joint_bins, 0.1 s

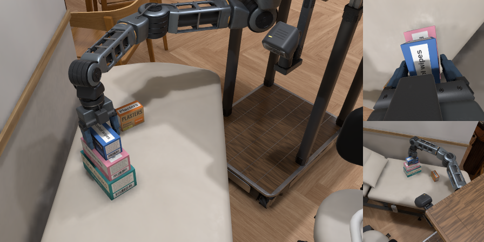R joints 30 95 -92 55 103 -87 -61, 1015 -14 193, 0 16 -99, 100 -7 -1, 82. Torso joints 67. Camera 1399 721 1004, -51 -52 -68, -72 69 1

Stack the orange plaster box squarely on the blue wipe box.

127 133 131 124 130 122 127 222 130
